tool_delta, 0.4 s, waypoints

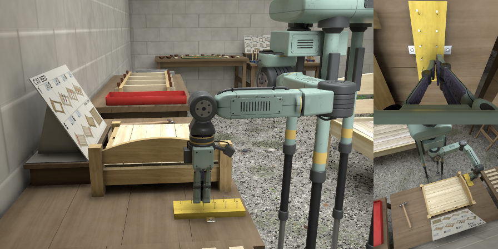R 36 434 870, 0 100 0, 8 0 -100, 2. Base. Camera 489, 0 26 96, 100 1 0

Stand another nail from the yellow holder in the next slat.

R479451348500500500498 B500500500
